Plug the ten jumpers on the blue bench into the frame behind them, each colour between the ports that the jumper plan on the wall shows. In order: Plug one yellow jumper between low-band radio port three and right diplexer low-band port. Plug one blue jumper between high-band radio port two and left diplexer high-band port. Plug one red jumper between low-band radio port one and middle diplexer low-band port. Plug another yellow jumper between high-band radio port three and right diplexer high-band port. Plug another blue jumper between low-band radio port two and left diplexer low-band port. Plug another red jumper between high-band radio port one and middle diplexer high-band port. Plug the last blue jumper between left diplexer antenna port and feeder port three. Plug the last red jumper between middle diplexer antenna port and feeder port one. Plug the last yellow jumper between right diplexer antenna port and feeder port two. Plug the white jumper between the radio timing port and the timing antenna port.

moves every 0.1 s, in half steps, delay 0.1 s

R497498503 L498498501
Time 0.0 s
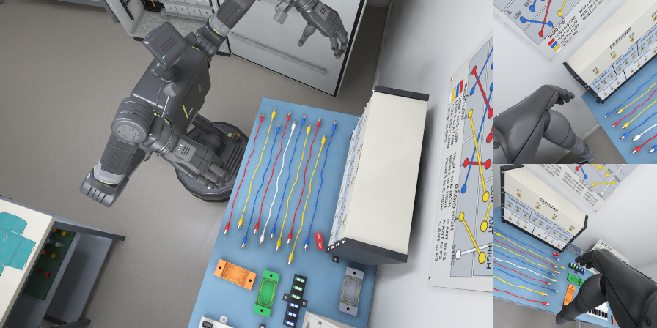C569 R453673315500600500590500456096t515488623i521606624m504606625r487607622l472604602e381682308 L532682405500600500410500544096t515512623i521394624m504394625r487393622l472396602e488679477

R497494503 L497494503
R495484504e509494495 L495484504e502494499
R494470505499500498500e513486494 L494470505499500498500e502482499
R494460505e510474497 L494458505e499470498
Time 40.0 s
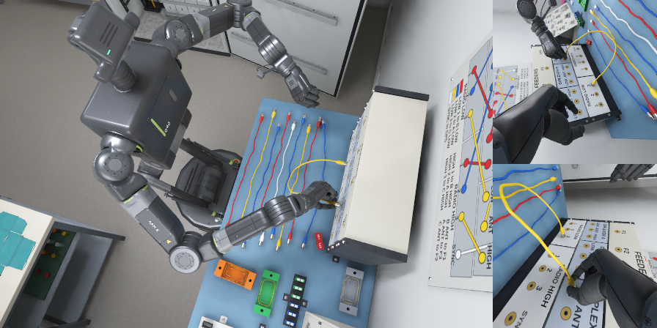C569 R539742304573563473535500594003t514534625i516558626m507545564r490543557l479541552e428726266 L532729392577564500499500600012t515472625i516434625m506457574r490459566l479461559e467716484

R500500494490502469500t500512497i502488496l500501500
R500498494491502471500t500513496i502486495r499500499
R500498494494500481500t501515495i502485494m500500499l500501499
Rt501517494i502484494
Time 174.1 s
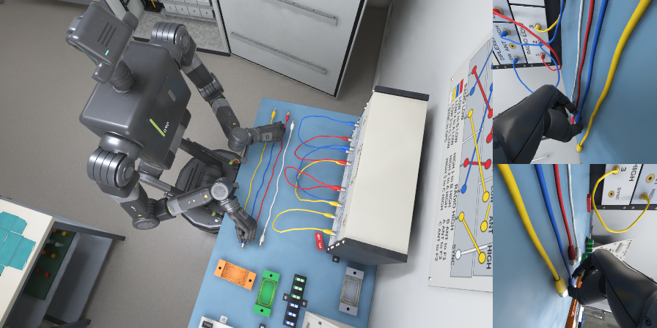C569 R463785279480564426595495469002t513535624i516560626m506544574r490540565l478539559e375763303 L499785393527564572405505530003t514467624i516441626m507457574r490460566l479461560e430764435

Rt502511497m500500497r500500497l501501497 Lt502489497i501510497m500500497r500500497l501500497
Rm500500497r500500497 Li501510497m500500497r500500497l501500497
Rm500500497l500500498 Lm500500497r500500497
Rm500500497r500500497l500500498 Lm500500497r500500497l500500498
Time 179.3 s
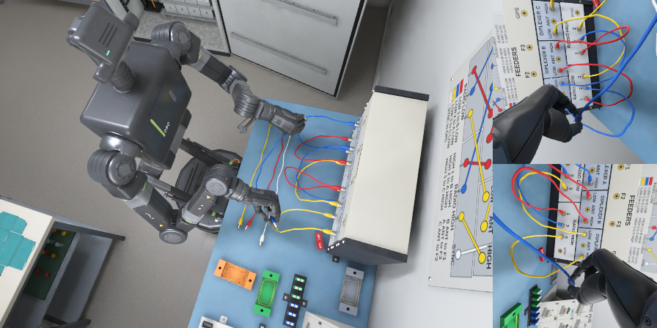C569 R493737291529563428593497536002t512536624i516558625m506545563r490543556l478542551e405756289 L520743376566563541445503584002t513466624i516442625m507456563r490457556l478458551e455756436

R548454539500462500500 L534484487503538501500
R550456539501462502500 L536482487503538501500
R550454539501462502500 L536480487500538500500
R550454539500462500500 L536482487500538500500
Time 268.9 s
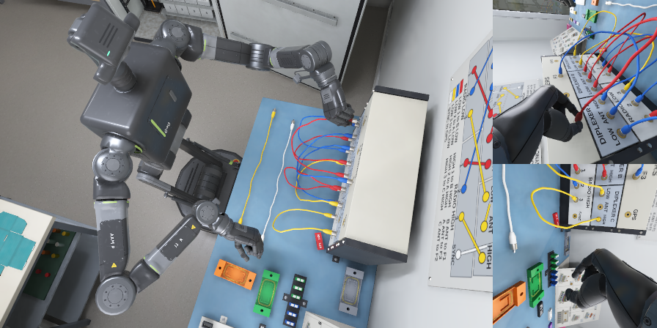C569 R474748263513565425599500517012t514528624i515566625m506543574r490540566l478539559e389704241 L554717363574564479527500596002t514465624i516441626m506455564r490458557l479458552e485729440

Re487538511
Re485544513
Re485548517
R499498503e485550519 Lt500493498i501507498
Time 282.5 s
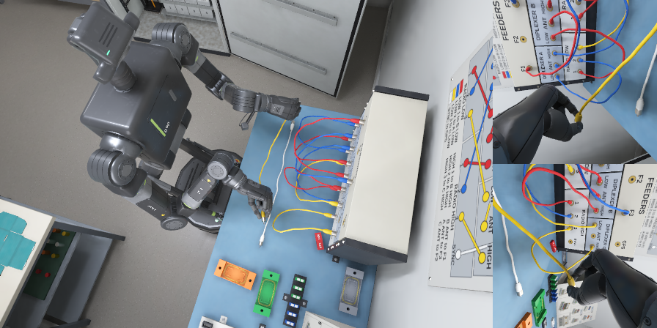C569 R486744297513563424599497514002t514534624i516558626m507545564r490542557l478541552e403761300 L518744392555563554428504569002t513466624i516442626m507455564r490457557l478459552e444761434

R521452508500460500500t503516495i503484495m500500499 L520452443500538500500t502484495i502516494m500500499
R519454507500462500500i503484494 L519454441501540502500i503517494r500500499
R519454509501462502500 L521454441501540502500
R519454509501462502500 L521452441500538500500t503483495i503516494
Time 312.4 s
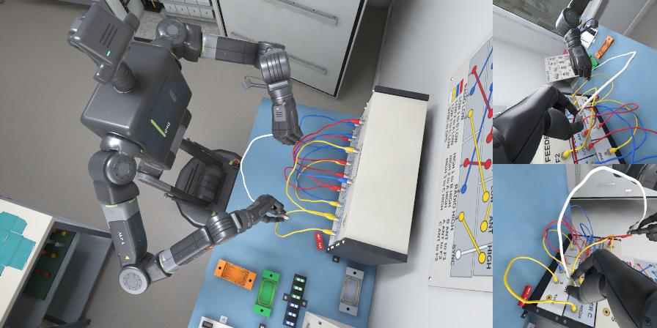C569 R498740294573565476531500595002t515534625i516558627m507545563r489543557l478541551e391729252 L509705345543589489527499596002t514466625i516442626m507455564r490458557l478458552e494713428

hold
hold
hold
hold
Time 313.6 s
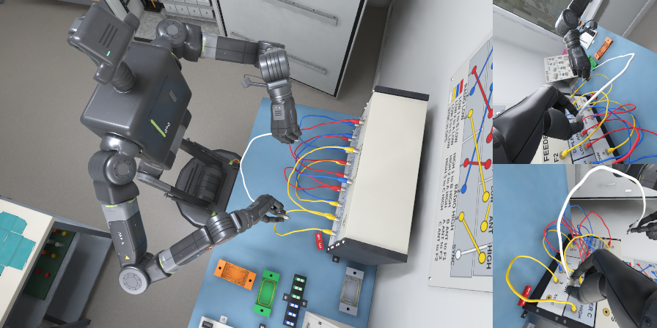C569 R498740294573564476531500595003t514534625i516558627m507545564r489543557l478541551e390729252 L509705345542590489527499596002t514466625i516442626m507455564r490458557l478458552e494714428

R478504505500520500500t501510497m500500501r500500501l501500501 L488514529503480495500r500500501
R467508508499530498500i501489496e475530520 L484524541503472491500t501490497i501510497l500501501
R463508508499536498500m500499501e474542531 L482528550503466489500t501489497i501512496
R462508506499538498500i501490497m500499501r500499501l500499501 L483530554505462488500t502488497i502513496
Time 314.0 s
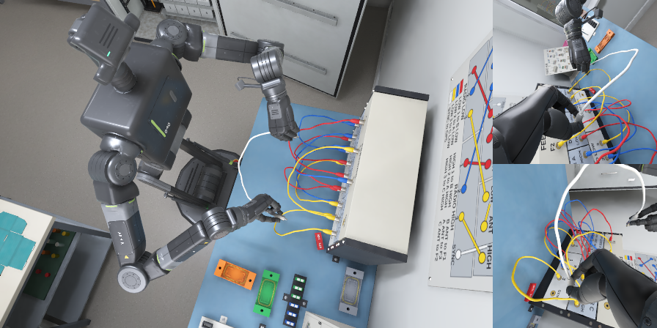C569 R495741294570564468542500591003t514533625i516557627m507545564r489543557l478541552e387731254 L507708350547588496515496599002t514466625i516442627m507455564r490458558l478459552e493715432

R464508505499538498500t502512497i502490497 L483532552505462490500t502486496i502514496m500500499r500500499l500499499
R462510506500540500500t502513497i502488496 L484532549505462490500t502485495i502514495e496502533
R463508503500540500500t502513496i502487495m500501499r500501499l500501499 L484532549503462489500t503484495i503515494r499499498e501482544
R465510503499540498500t502514496i502486495m500501498r500501498 L485534553505460488500i503516494m500500499e503478543
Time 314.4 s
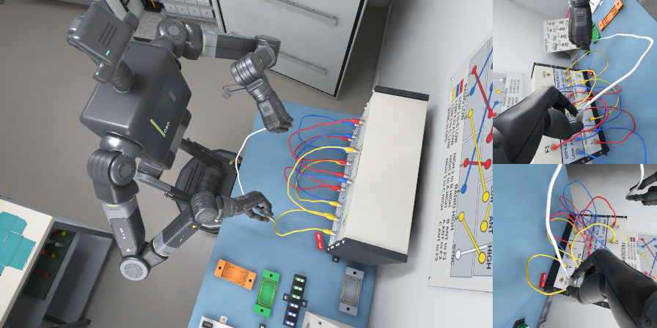C569 R485744294557564448568499573002t514533625i516557626m507544565r490542558l478540553e383744265 L504716363553584514484493598002t514466625i516442626m507455564r490458557l478458552e491717442

R468512504499540498500t502516495i503485495 L487538550505462490500t502484495e502480533
R474516504499540498500l501501499 L492548547505462490500e498492528
R482522502499538498500m500500499 L497558545505462490500e492508521
R485526500500538500500r500501499 L500562546503462489500e482528516
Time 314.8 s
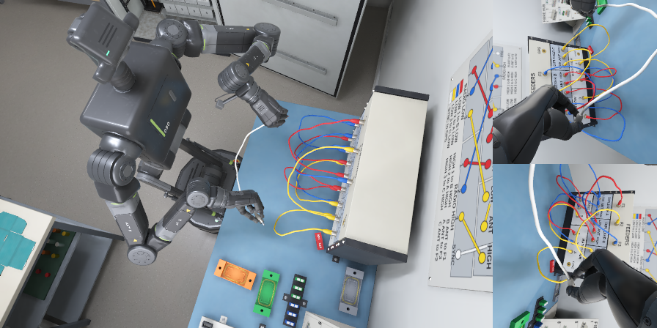C569 R479747294541564435586497551002t514534625i517557627m507545563r490543557l478542551e382753277 L502725373553579532456493590002t514466625i516442626m507455563r489457556l478458551e491715448

R485524500500538500500t502514496i501486495 L502562546503462489500e481534512
R486522502499538498500t502513496i500487495 L501558542505464490500t502488496i501512496e492512509
R488524502499538498500t502510498i500490497 L499558538505466490500t503491498i501509498m500500501r500500501e517454507
R487522500500536500500i501491497m500500501r500499501l500499501 L499556538503466491500t502489497i501510497m500500502r500501501l501501501e539400498
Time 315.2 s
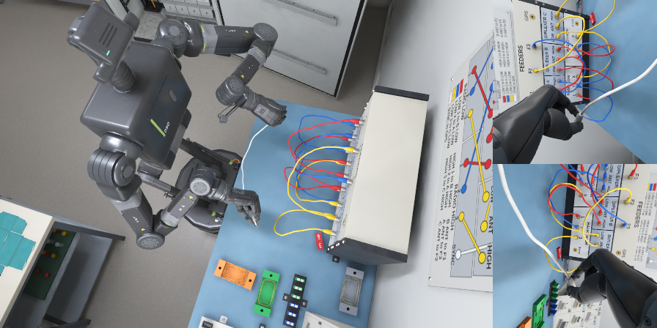C569 R475752294522564426597496526003t514534625i516557626m507545563r490544556l478542551e384760290 L502738383548574547434495575002t514466625i516442626m507455563r489457556l478458551e489716450

R487524498500536500500m500499502r500499502l500499502 L503558541503464491500t502488497i502512496e546378479
R489528497500536500500t502510497m500499503r500499502 L503564541504464492500t502487496i502513495m499500500l501500500e538394454
R489532497499536498500l501499502 L502570539504464492500t502485495i502514495m500500499r500499499e527426439
R491550497499538498500 L501584537503462491500t502484495i502515495l500499499e518466429
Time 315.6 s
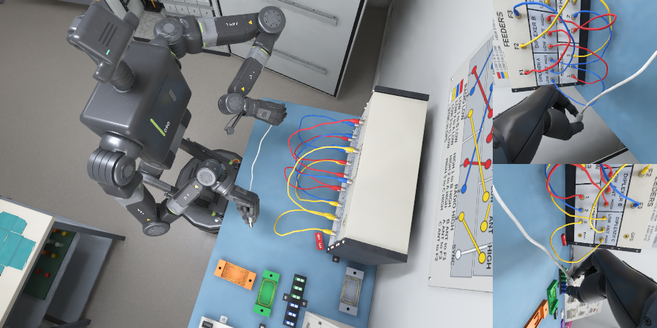C569 R472757294505564423600496503002t514534626i516557626m507544565r490542558l478541553e385762298 L502749391541569559419499559002t514466625i516443626m506455565r490458557l478459552e496698446

R492568494499538498500 L503596530503464491500m500500499e507512435
R494578495502532499500 L503602524504470492500m500500499e498544448
R497578497502524499500t501509498m500500501r500499501 L502600518502476493500
R499570498500516500500t501504499i501496499e497502509 L499586511501484496500t501493498i501507498
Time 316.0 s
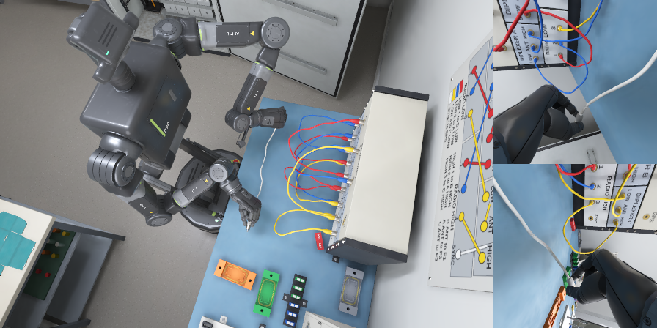C569 R470772293484564425597495475002t514533625i516557626m507544566r490542559l479540554e385765308 L502771399529565571406504535002t514466625i516442627m506455563r490457556l478458551e498701432

R498558501t500499500i500501500m500500499r500500499e499498484 L497566505t500501500i500499500m500500501
R497538499m500500499r500501499e498496475 L498542501
R499522498t500499500i500501500 L497524499t500501500i500498500
R500508500t500498500i500502500 L497510499t501502500i500498500
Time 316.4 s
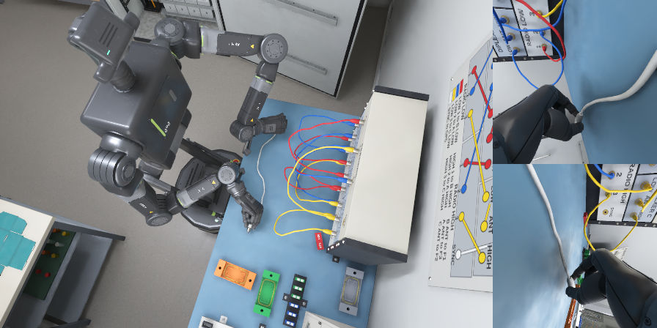C569 R469783292480564426595495470005t514532626i516559627m507544566r490542559l479540554e384764305 L502783400526564572405505530005t514468625i516441627m507455564r490457556l478458551e496708430

Rt500497500i499503500 Lt500503500i499497500
Rt500496499i499506499m500499503r500499503l500500502 L500500500t501505499i499494499m500501503r500500503l500500502
R500500500t500499499i499504499m500498504r500498503l500500503 L500500500t501502499i500496499r500502506l501502505
R500502500t501500499i500502499m500498504r500498504l500500503 L500502500t501500499i500498499m500503505r500501503l501503504
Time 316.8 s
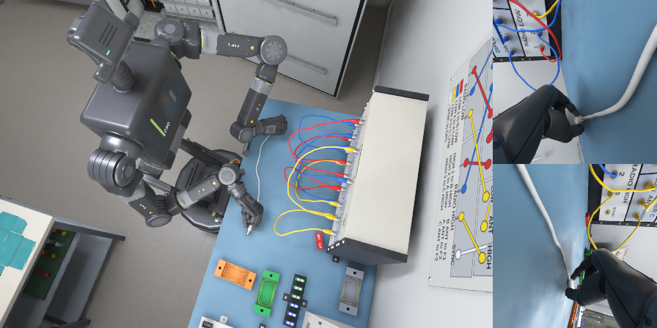C569 R469784293480564426595495470010t514528625i515563626m507543568r490542561l478540555e384764305 L502785400526564572405505530011t515472625i515436626m507456566r490457558l478458552e496709430

R500504500t501501500m499500502r500499503 L500502500m500502504r500503504l501502504
Rm499500502l500500502 L498502501t500499500i500501500m500501504r500502504l500500503
Rm500500502r500500502 Lt501498500r500501504
Rt501504500i500497500m500501504r500500502l501499502 Lt501497500i500503500m500498504r500499503l500500502
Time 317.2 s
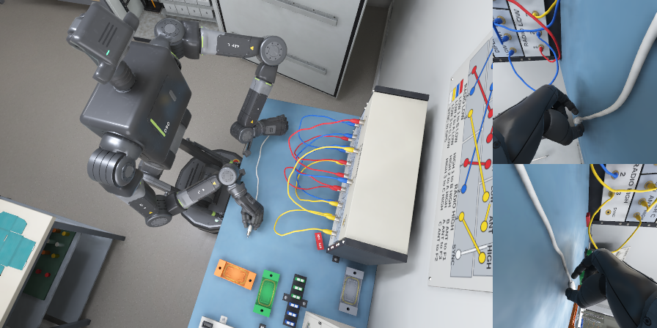C569 R469785293480564426595495470009t514529625i515564625m506542571r490540564l478540558e384764305 L502785400526564572405505530009t514471624i515436625m507458571r490460563l479461557e496709430

Rt501506500i500496500 L500500500t501495500i500506500
Rt501506500i500495500 Lr500500501
Rt501506500i501495500m500501500 Lt502495500i501506500
Rt501502500 Lt502497499i501504498m499500500
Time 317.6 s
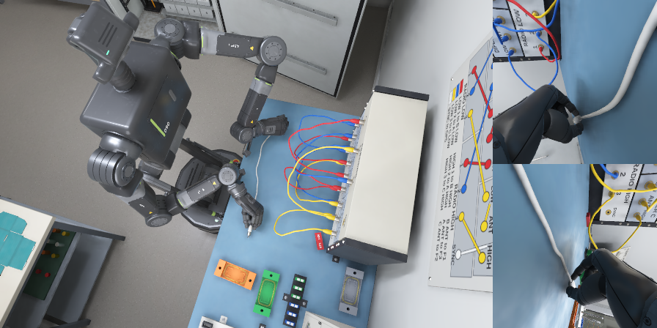C569 R469785293480564426595495470003t514534625i515560626m506543575r490540566l479539559e384764305 L502785400526564572405505530005t513468624i515440626m507456574r490460566l478461559e495709429

Rt501505498i500496498 Lt502493498i501508497m500500497r500500498l501500499
R499500498t502509497i501492497m500500497r500500497l500500498 Lt503489496i502512495r500500497l501500497
Rt501506498i500496498 Lt502490497i501509497m500500497r500500497
Rm500500497r500500497l500500497 Lt502490497i501510497m500500497r500500497l501500497
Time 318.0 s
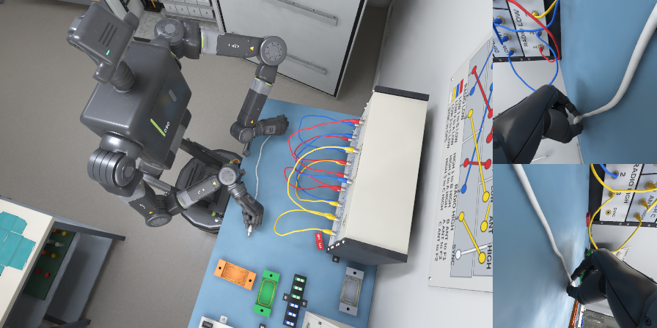C569 R469785292480564426595495470002t514535625i516559625m506544572r490540564l479539558e384764305 L502785400526564572405505530003t514467624i516442625m507456572r490460564l479461557e496709430

Rm500500497r500500497 Lt502494498i501506498m500500497r500500497
Ri501495499m500500497l500500498 Lt502497499i501504499m500500497r500500497l500500498
Lm500500497r500499498l500499498
Rm500500498r500501499l500501498
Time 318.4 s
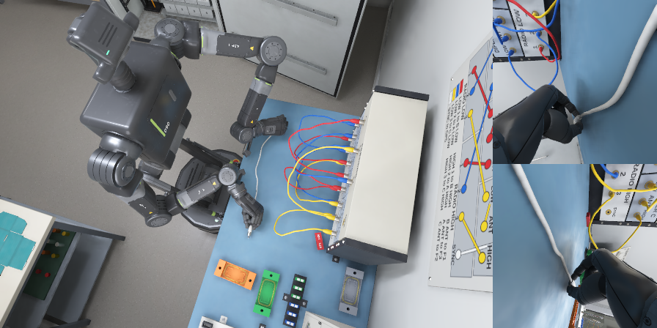C569 R469785292480564426595495470002t514535624i516560625m507544569r490540561l479539556e384764305 L502785400526564572405505530003t514467624i516441625m507456569r490460561l479461555e496709430

Lt502495499i501505498m500500498r500499499l500499499
Lt502493499i501506498r500499499
Lt502492498i501507497m500500498r500499498l500499499
R499502498 Lt502491498i501509498m500500497l500499498
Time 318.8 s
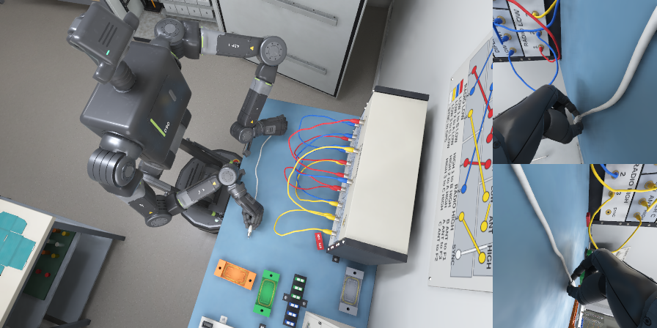C569 R469785292480564426595495470002t514535624i516559625m507544568r490541560l478540554e384764305 L502785400526564572405505530004t514467624i516441625m507456566r490459559l479459553e496709430

Lt502490497i501510497r500499498
Lt502492498i501509498m500499498
Rt502506498i500494498m500500499r499501499 Lt502491497i502510496r499499498
R499500498t503508498i501492498m500500498l500501499 Li502509497
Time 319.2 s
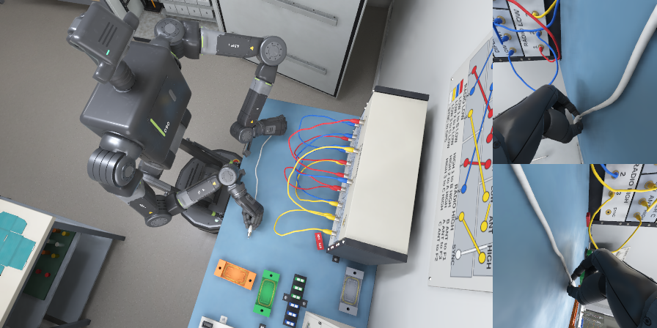C569 R469785292480564426595495470002t514535624i516559625m507544567r490541560l478540554e384764305 L502785400526564572405505530003t514467624i516442625m507455563r490458557l478458551e495709429

R499490498t503512496i502489496m500500497r500501498l500501498 L500490500t502487496i502513495
R497472499t503514495i502487495r500501498 L498472501t502486496i502514495
R502448499t502512496i502489496m500501498r500501498 L502448499t502488497i502512496
R506428500t501507498i501494498m500501498r500501498l500500499 L505428496t501493498i501508497e514448504
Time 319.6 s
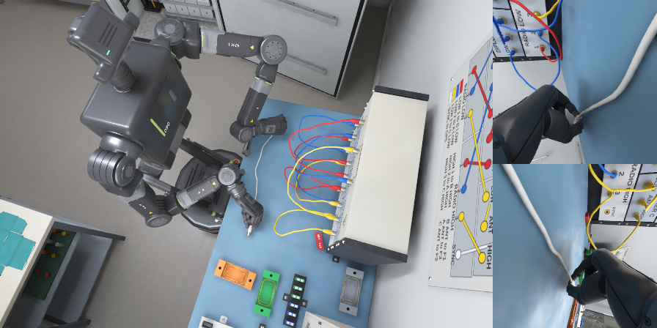C569 R469783292480564426595495470001t515536624i516559625m507544565r490542558l478541552e384764305 L502783400526564572405505530003t515466624i516442625m507455563r490457556l478458551e496708430

R514426498t501506498m500500499 L513426494t501495499i501506498e515438500
R517434495 L518434492t500495499m500501501r500500501e511444503
R515456495m500500501 L515456495
R508480498 Lt500494498l500500501
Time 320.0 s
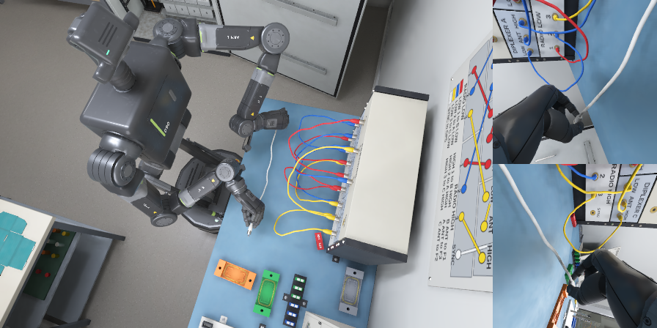C569 R472768292480564426595495470002t515535624i516559625m507545563r490543556l478541551e392764305 L505768399526564572405505530004t515467624i516441625m507455563r490458557l478458551e499696432

L500494500
hold
hold
hold
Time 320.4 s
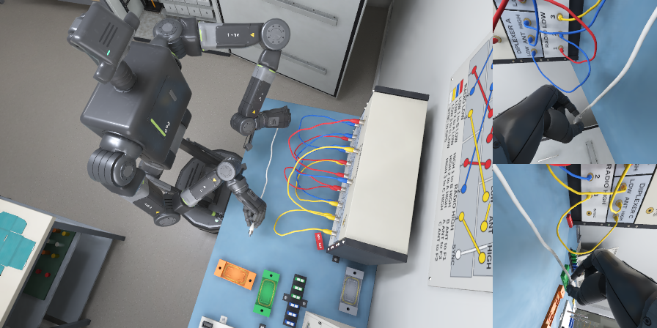C569 R473766291480564426595495470002t515535624i516559625m507545564r490543556l478541551e393764305 L506766399526564572405505530003t515467624i516441625m507456564r490458557l478458552e499695432

hold
L499500496
hold
hold
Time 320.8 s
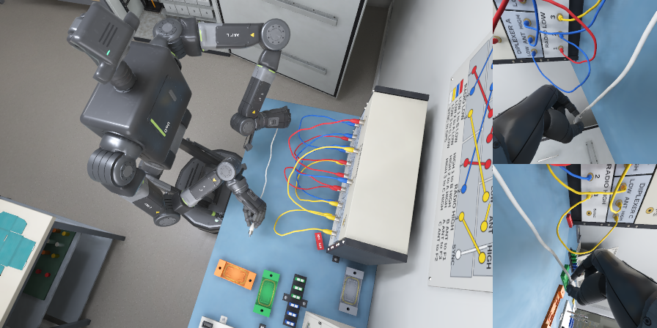C569 R473767291480564426595495470002t515535624i516559625m507545564r490543556l478541551e393764305 L506766398526564572405505530003t515467624i516441625m507456564r490457557l478458552e499695432

L500498500
hold
R498502501 L498502501
R494518500501500502500 L494518502501500502500
R490538501501500504500 L491538505501500504500
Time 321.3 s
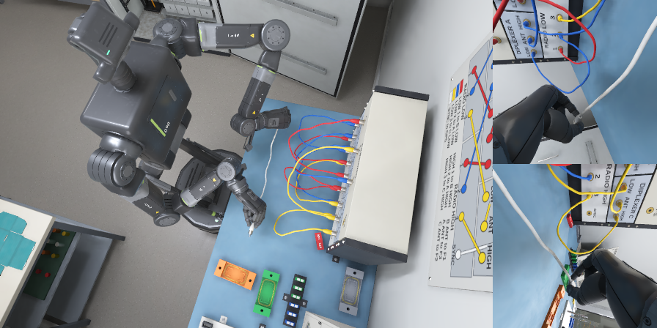C569 R473767291480564426595495470002t515535624i516559625m507545564r490543556l478541551e393764305 L505767398526564572405505530003t515467624i516441625m507456564r490457557l478458552e499696431

R485558500502500506500 L488556508502500506500t499494499i501507498m500500501
R484566501502500506500t500505499i500495499r500500501e471500494 L485566507502500506500t499496499i501505499
R488560502t500501500i500499500r500500501 L489560506501500504500t500499500i500501500m500500499
R492544501501500502500t500499500i500501500r500500499 L493544504501500502500t501501500i500499500m500500499
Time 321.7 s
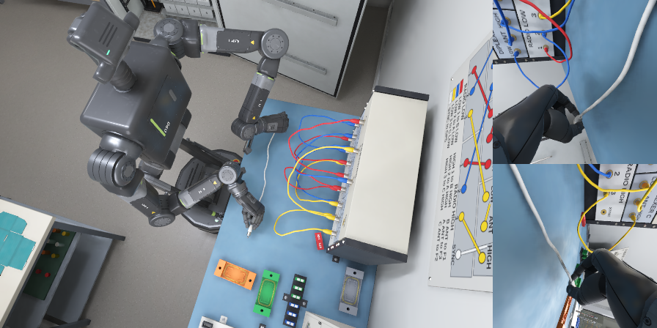C569 R470779292477564426595499470002t515535624i516559625m507545564r490543557l478541551e388764305 L503780400523564573405501530004t514467624i516441626m507456564r490457557l478458552e497703430

R496524499t500499500r500500499 L496524501t501501500e498512492
R498510501t500498500i500502500 L498510501t501502500i500498500
R500502500502500499500t500496500i499504500m500500502r500499502l500500501 Lt500502500i499497500
R500496500t500496500r500500504 Lt500502500i499496500m500500502r500501501l500501501
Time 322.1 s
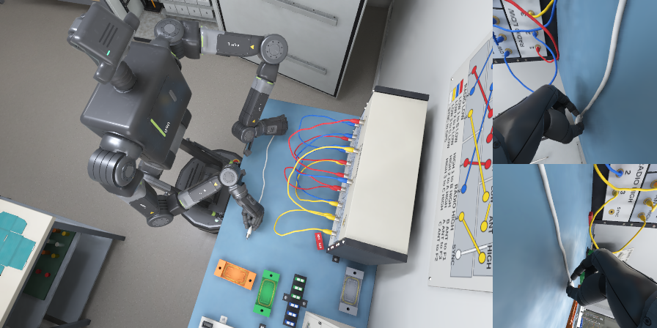C569 R469784292477564427595500470006t515532624i516562625m507545565r490542557l478541551e386764305 L503784400523564573405500530007t515469624i516439626m507456563r490458557l478458552e496706429

R500486500t500497500m500498505r500499503l501498505 L500488500m500502504r500502503l501502503
R497476499i500501500m500499504r500497504l501499503 L498478501m500501506r500503504l500500503
R496464493r500497504l501498504 L499464504t500501500r500501506l501501504
R494456487m499500502l501499503 L501456508l501501504
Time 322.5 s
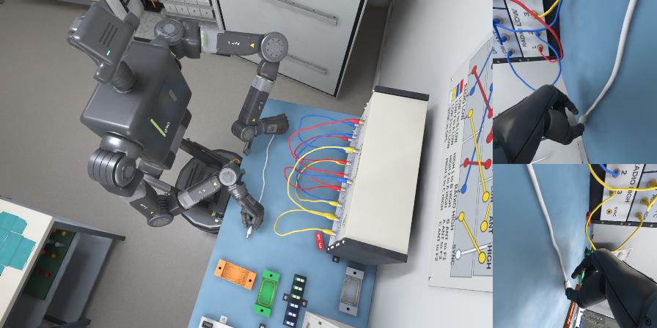C569 R469780291477565427595500470010t515530624i515564625m507544569r490539562l479539556e386764305 L503781400523564573405500530009t515470624i515435626m507457569r490460562l478460556e497704430

R495458485m499500502r500500502 L504456511m499500502r500499503
R496468487m500500502r500500502l500500502 L504466511m499500502r500500502l500500502
R497482490m500500502 L502480508m500500502
Rm500500502r500501501 Lm500500502r500500501
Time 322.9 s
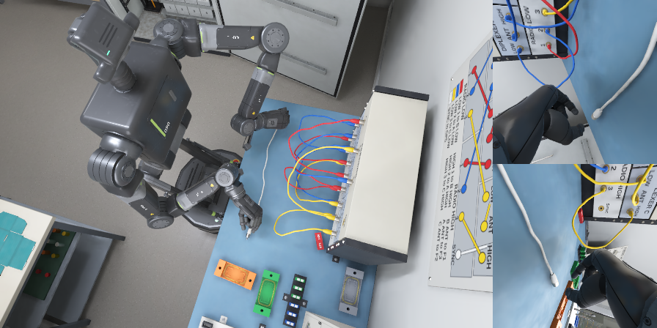C569 R468774289477565427595500470010t515529624i515565625m506543572r490539565l479539559e387764303 L503774402523564573405500530010t515471624i515435626m506457571r490460565l478460559e498700434

Rm500500502r500501501 Lm500500502
Rm500500502l500500501 Lm500500502
R500502500 L497502499500502500500m500499502
R499510496499502498500 L495510497499506498500e501498491
R496522495498504494500 L494518495499512496500e499506492
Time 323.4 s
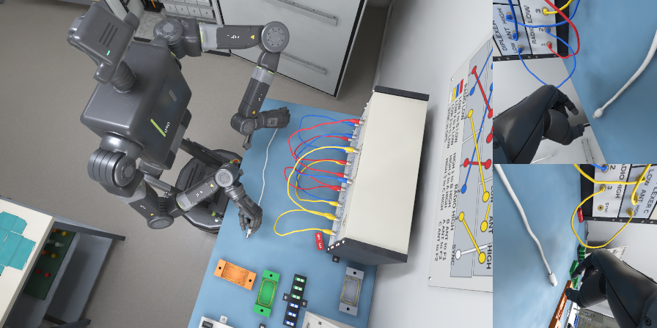C569 R468774288477564427595500470010t515529624i515565625m506543574r490540566l478539560e387764303 L503774402523564573405500530010t515471624i515435626m506457574r490460566l478460559e498700434

R495534491498506492500 L494528495498518494500e497514490
R495542491498506494500 L491538497498522492500e497520490
R498536494499504496500 L493538498498516494500
R499530498 L497532499
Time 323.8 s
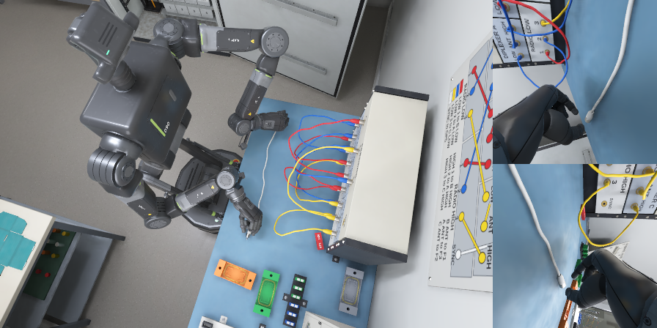C569 R468781287477564427594495466010t515529624i515565625m506543574r490540566l478539560e384764303 L502781401536564568410505543010t515471624i515435626m506456574r490460566l478460559e497703431

R498520501 L500522500
R498512501 L500514500
L497506499
Rt502499500
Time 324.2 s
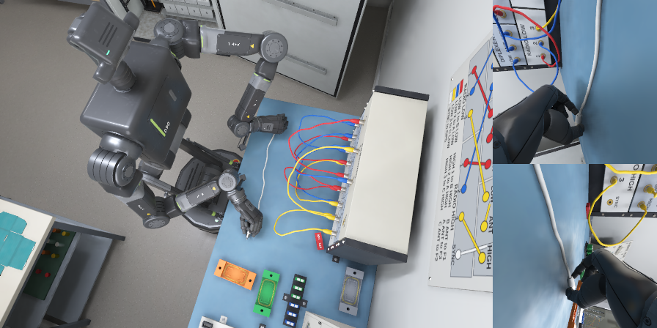C569 R468785287477564427594495466010t514530624i515565625m506543574r490540566l478539560e383764304 L502785401537564568410505544010t514471624i515435626m506456574r490460566l478460559e497706431

L500502500
Rt502503500i500497500 Lt502498501i500505500
Rt502504500i500495500 Lt503496501i501506500
Ri500495500 Lt503495500i501507499
Rt502504500i501494500 Lt502493499i501508499
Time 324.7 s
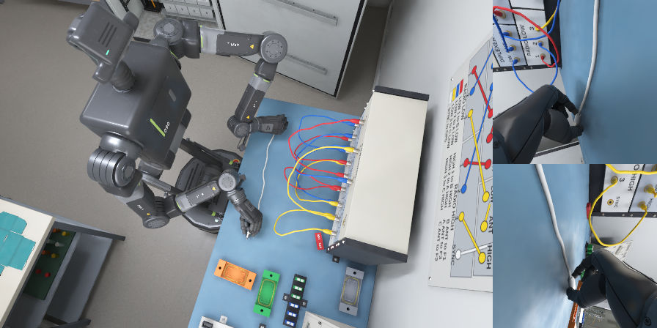C569 R468785287477564427594495466007t513531624i515562626m506543574r490540566l478539560e383764304 L502785401537564568410505544008t513470625i515438626m506456574r490460566l478460559e496706430

Rt502504501i501494500 Lt502493500i501507500
Rt502500500i501496499 Lt502499499i500503499
Rt502504499i501494498m500500499l500500499 L499502503t502495498i501506497m500500499r500500499
Rt502508497i501490496m500500497r500500497l501501498 Lt503490497i502510496m500500497r500500497l501500498
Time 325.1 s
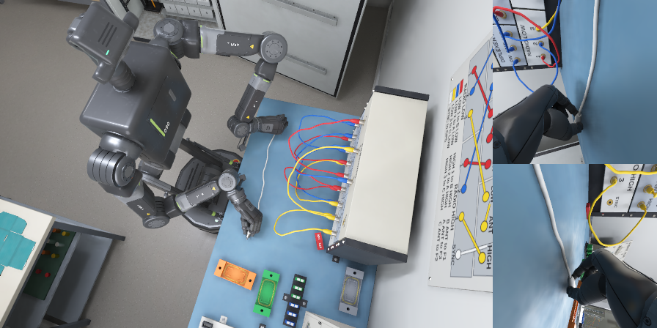C569 R468785287477564427594495466003t513533625i516559626m506543574r490540566l478539560e383764304 L502785401537564568410505544003t513467625i515441627m506456574r490460566l478460559e496706430

Rt503512496i502488496l501501497 Lt502488496i502513495
Rm500500497r500500497 Lm500500497r500500497l501499497
Ri502488496m500500497r500500497l501500498 Lt502489497m500500497r500500497
Rt502511497m500500497r500500497l500500498 Lm500500497l501500498
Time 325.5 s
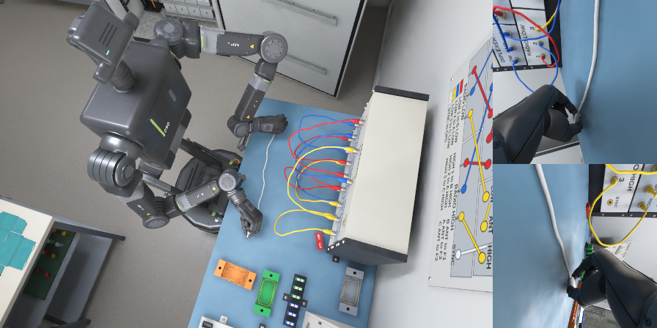C569 R468785287477564427594495466002t514534624i516558626m506544571r490540563l479540557e383764304 L502785401537564568410505544002t514465624i516441626m506456571r490460563l479460557e496706430

Rm500500497r500500497l500500498 Lm500500497r500500497l500500498
R500498500t502513496i502486495m500500497r500500497l500500498 L498498501t502487496i502515495m500500497l500500498
R498482501t503515495i503485494m500500497l500501498 L496482501t503486495i503516494m500500497r500499497l500500498
R498462501t503516495i503484494m500500497r500501498l500501498 L498462501t503485495i503517494m500500497l500499498
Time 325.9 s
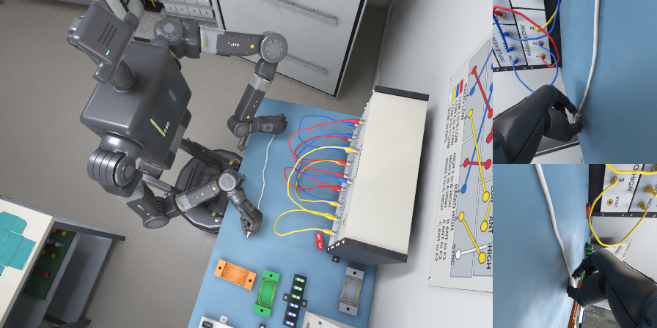C569 R468785287477564427594495466002t514534624i516558626m506544567r491540559l479540554e383764304 L502785401537564568410505544002t513465624i516442625m507456568r490460559l479460554e496706430

R504436499t502511497i502489497m500500497l500501498e520498491 L504436499t502490497i502512496m500500497r500499498l500499498e510454512
R510424497t501507498i500494498m500501498r499501499e535498491 L511424496t501494499i501508498r500499499e511442513
R515428495i500493498r499501499l500501499 L517428495500500500500t501494498r500498499e508446512
R515446495r499502499 L518446492t501493498
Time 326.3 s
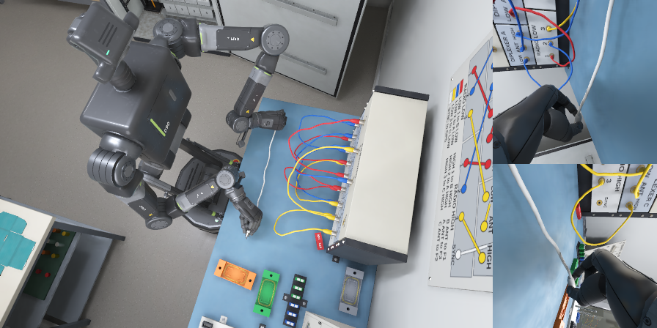C569 R469772286477565427594495466003t514534624i516558626m507545564r490541557l478541552e389763302 L504772400537564567410505544003t514466624i516442626m507456564r490459557l478459552e499695434

R511468496m500500501 L511468496t501492498
L504488499
hold
hold
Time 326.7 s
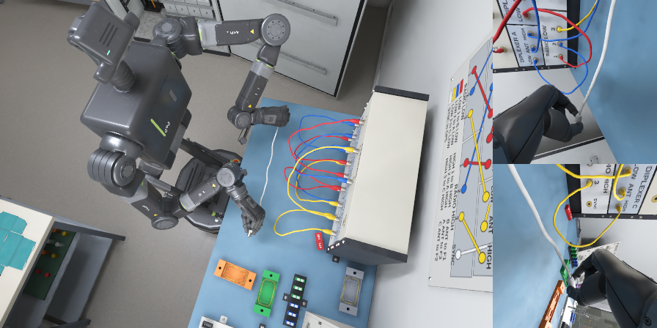C569 R471767286477564427594495466003t514534624i516558626m507545564r490543557l478542551e392763302 L506767400537564567410505544003t514466624i516442626m507456564r490457556l478459551e499692435

hold
R505486503498494501500 L496486493500508500500
R511472507498484501500 L496468487500516500500
R521452512500474500500 L493446479500526500500
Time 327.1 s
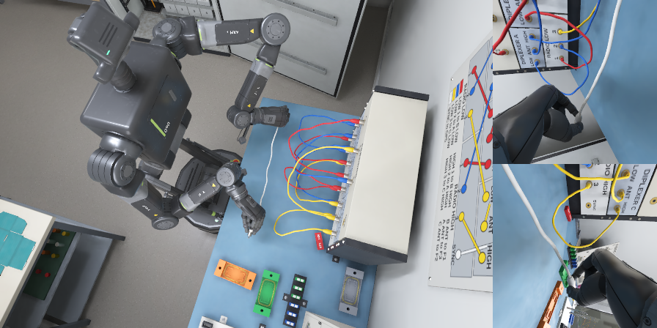C569 R473764286480564426596495471003t514534624i516558626m507545564r490543557l478542551e392763301 L506764398540564565413505549003t514466624i516442626m507456564r490457556l478459551e499690435

R526438515500466500500e512498490 L491432471502534499500e502438506
R530428516500462500500e528488468 L489424466503538501500e498426507
R530432514500460500500t501508498i501491497r500500501 L489422466503540501500e494424514
R526446511499460503500 L491422465501540502500e487426525
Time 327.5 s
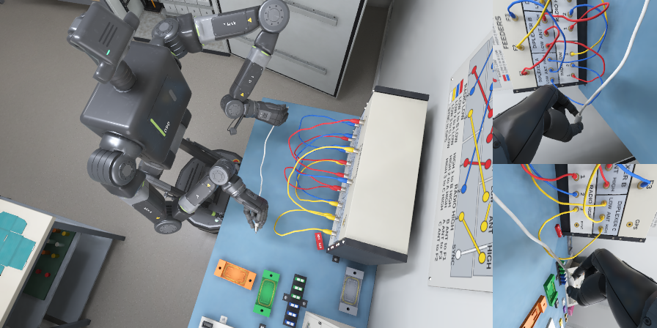C569 R479751289500564423600495497003t514534624i516558626m507545564r490543557l478542551e398760296 L504749391556564553429504570003t514466624i516442626m507456564r490457556l478459551e499676437

R523462507499460503500 L492424463500540500500e484428528
R521478506501460502500t501510497i501490497m500500499r500500499 L499428452500540500500e481432525
R519484507500460500500t502512496i502489496 L505430442502540499500t501491497i502509497e479432521
R518490505500460500500t501514496i502487496r500501499 L505432437503540501500i501508497e476436524
